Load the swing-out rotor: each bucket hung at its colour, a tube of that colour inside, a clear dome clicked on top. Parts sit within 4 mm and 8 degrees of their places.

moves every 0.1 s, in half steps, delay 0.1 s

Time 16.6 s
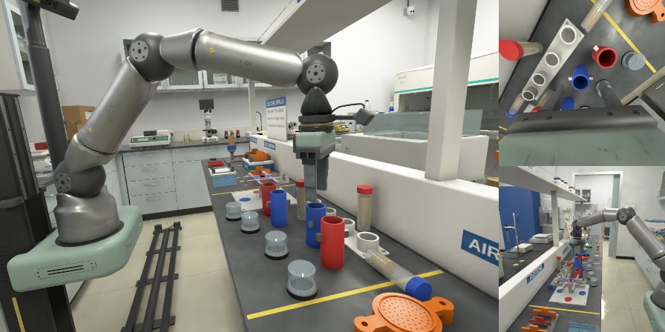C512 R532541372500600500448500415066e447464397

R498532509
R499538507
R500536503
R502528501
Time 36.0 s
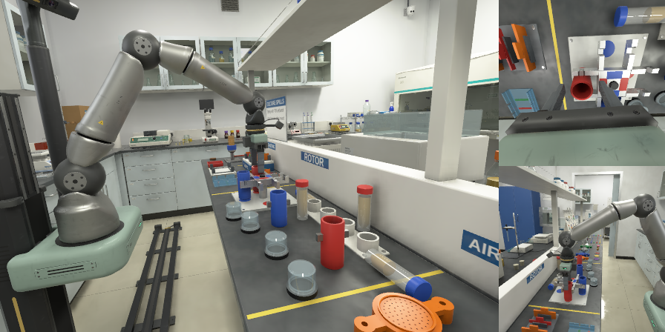C512 R504547465500600501528501404066e429451429

R507438467500512500500
R510436444499522502500
R512454422499528502500
R517480407500530500500
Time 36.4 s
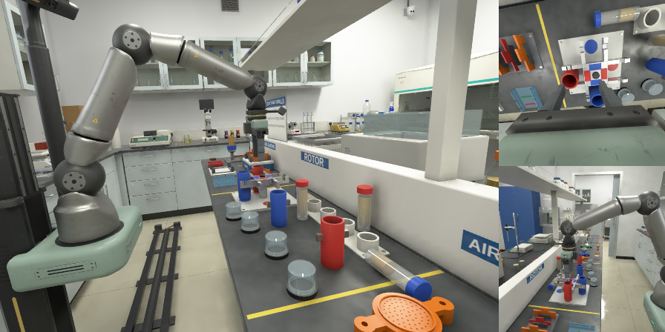C512 R505534455500600501517501401066e425449425

R518498403500532500500
R518510403500532500500
R518514403500530500500
R516514402497530500500
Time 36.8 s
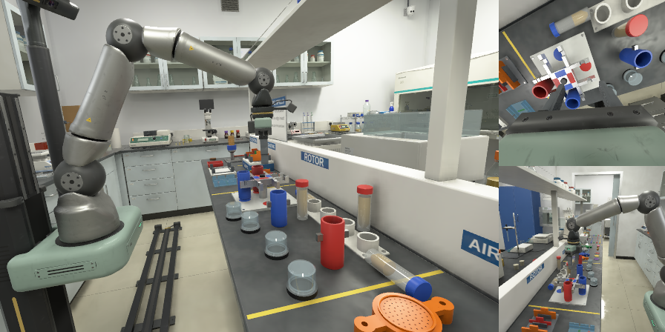C512 R509534433500600501492501400066e424447420

R516518402497532500500
R518520403500532500500
R518522403500532500500
R516524415500528500500
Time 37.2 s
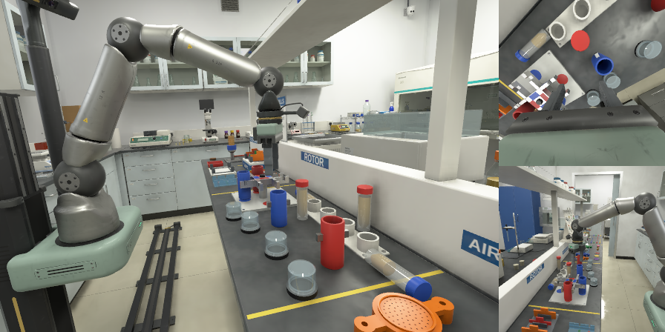C512 R513538411500600501468501405066e427449415

R512524442498520499500
R505518465498512499500
R502510488
R500502497500502500500
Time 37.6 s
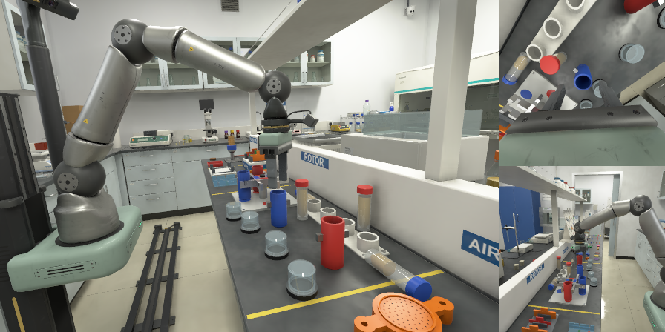C512 R515543400500600500456500410066e431451412

hold
hold
R500522500
R500544500
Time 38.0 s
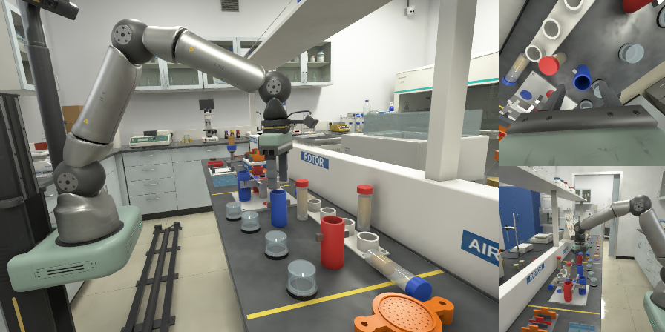C512 R515543400501600500455500411066e431451412

R500542500
R499530502
R499516502
hold
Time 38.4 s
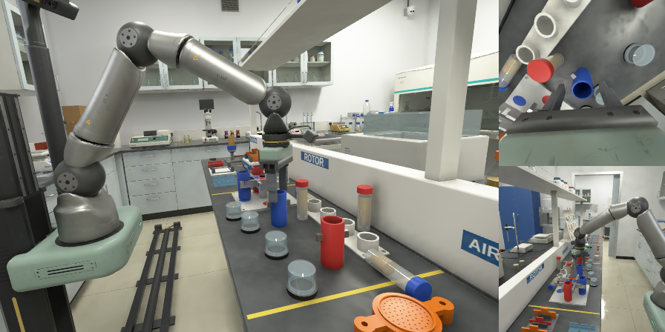C512 R515551400500600500455500411066e434453412

hold
hold
R500500500500500500469
hold
hold
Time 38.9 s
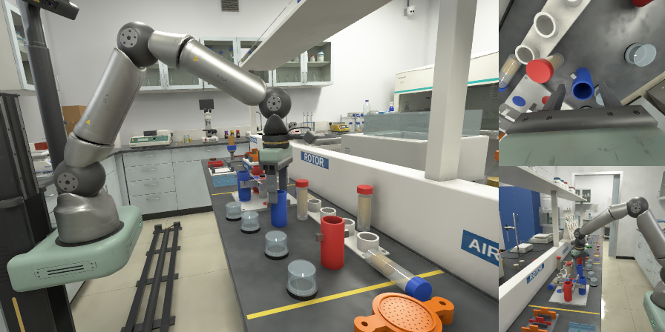C512 R515552400500600500455500411051e434453412

hold
R500498500
R500486500500494500500
R500472500500488500500
R500456500500476500500
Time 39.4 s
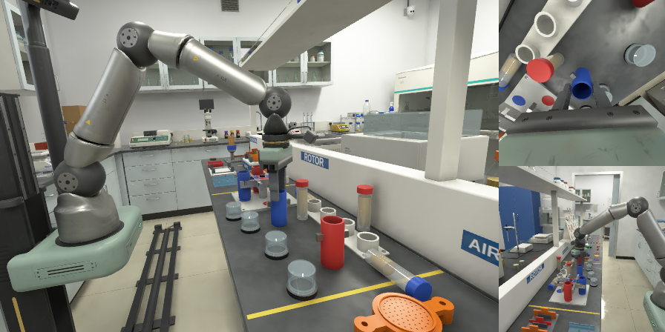C512 R515551400500600500457500410041e434452411

R500444500500466500500
R502440507500464500500
R503446515500462500500
R506456531500462500500
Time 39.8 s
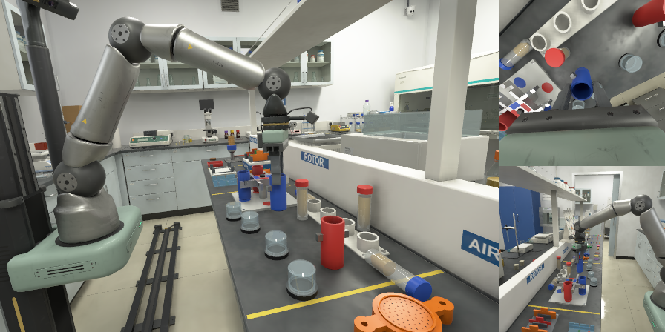C512 R515539401500600500478500402041e430450410

R507462542498462499500
R508470550498462499500
R508476553500462500500
R509480554500464500500
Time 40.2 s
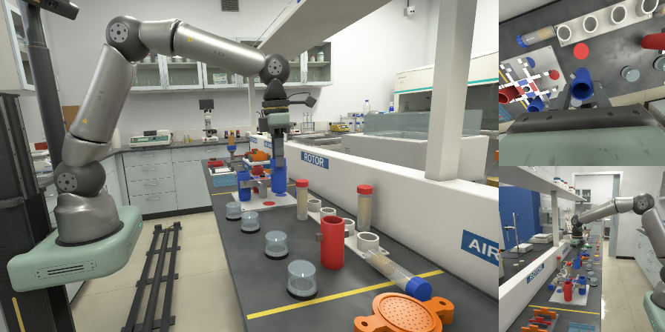C512 R516531409501600500508500400041e428449412

R508482556500464500500
R508484556500462500500
R508486556500462500500
R508488556500462500500
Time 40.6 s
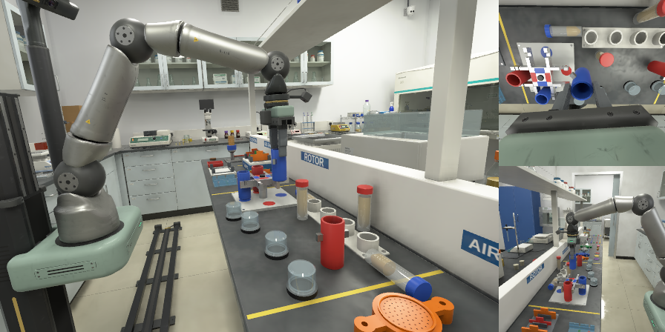C512 R518527422501600500536500407041e430450414

R508488556500462500500
R510490557500462500500
R510494557500464500500
R510496557500464500500
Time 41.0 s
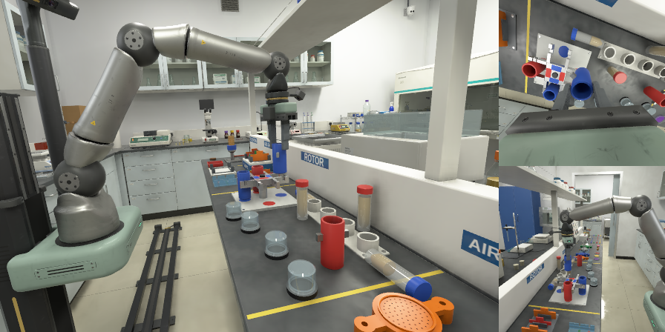C512 R520524434501600500562500422041e432452417

R508500556500462500500
R507508558500462500500
R508516550500464500500
R506518536500472500500
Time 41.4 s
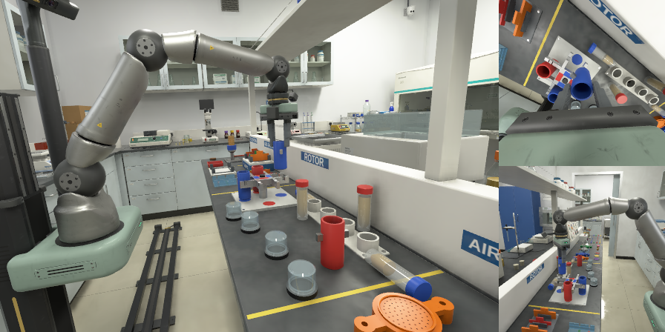C512 R522525447500600500582500443041e436454421

R503516521500482500500
R502508510
hold
hold
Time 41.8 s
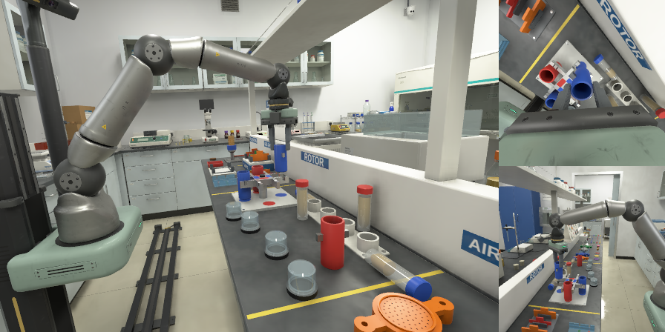C512 R523528453500600500590500456041e439456422

hold
hold
R498512499502498501508
R498526499503496503500
R498540499
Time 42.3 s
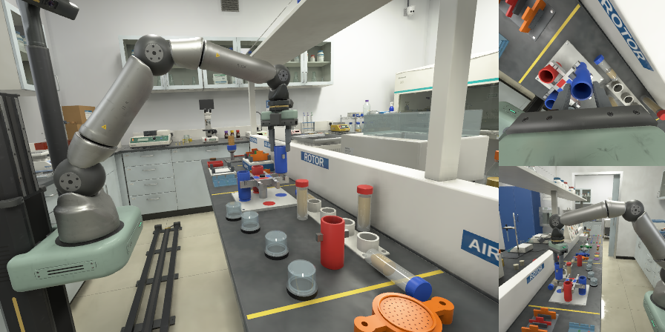C512 R523530453500600501590500457041e439457422

R500550500
R500554500
R500552500
R499540502
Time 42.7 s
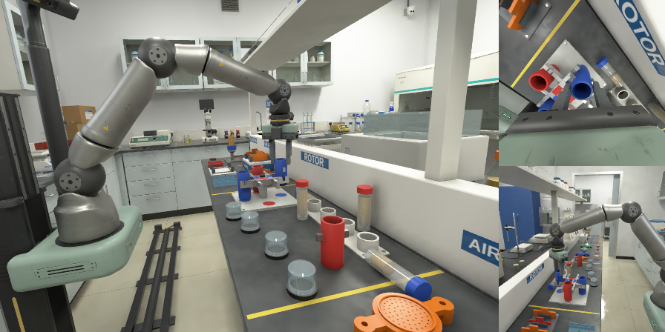C512 R523541453499600501590501457041e441458422

R500526500
R500516500
R503514500
hold
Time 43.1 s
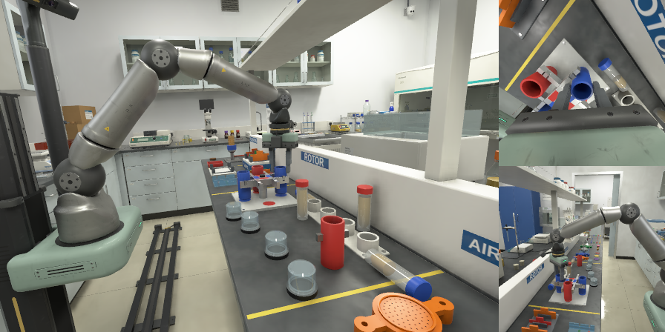C512 R523547453499600501591502458042e443460422

hold
R502500501500502497524
hold
R500500500500500500500
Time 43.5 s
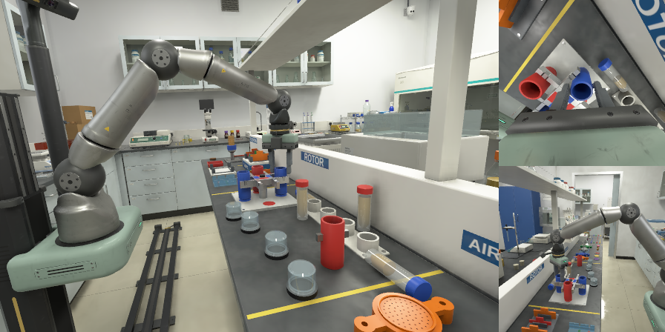C512 R523548453500600501590501457062e443460422

hold
R501496498
R501482496
R502464488500502500500
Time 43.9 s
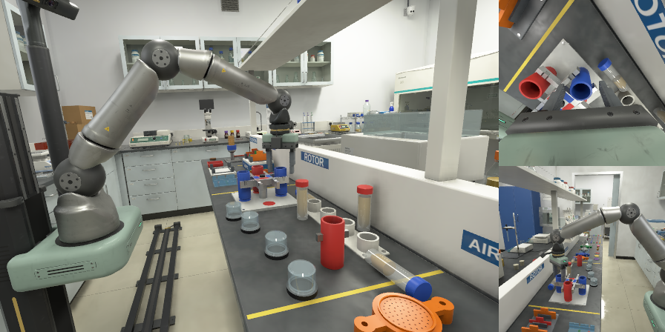C512 R523547453499600501590501457066e443460422

R503446461500510500500
R508440431500520500500
R511458408500528500500
R512482398500530500500
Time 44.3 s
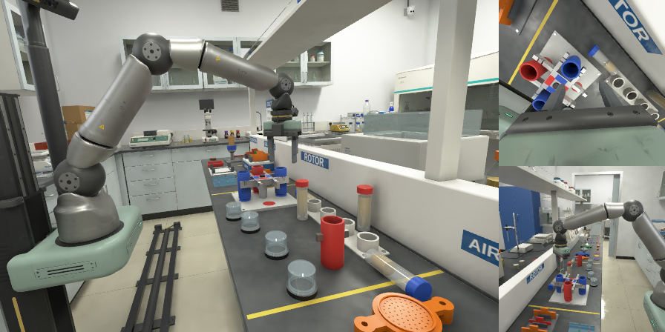C512 R524536442500600501585501448066e440457419

R513496394500530500500
R514502392500530500500
R514506392500530500500
R512508391500532500500
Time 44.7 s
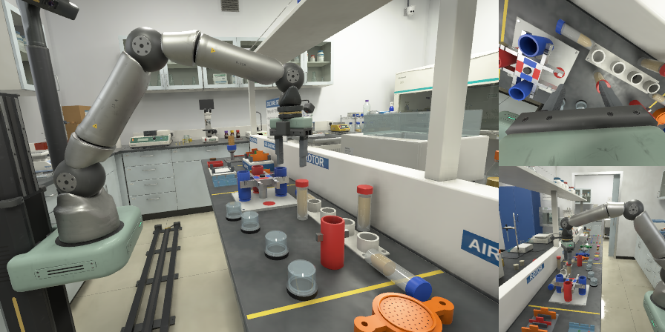C512 R527535418500600501571501429066e439456412

R511506392497532500500
R514508392497530500500
R513508394500530500500
R512506391500530500500
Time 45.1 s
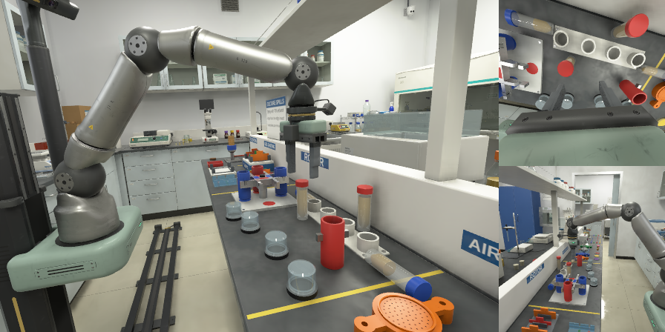C512 R530537393500600500552500414066e442458404

R514508392498530499500
R514510395498530499500
R513514394500530500500
R512518398500530500500
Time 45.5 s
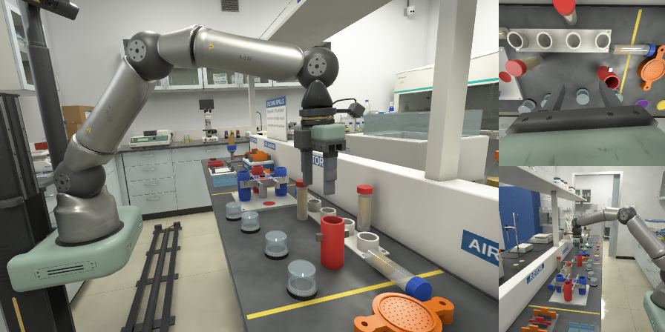C512 R533538369500600500530500405066e447463396

R510520422500524500500
R506518455500514500500
R504512480498506499500
hold
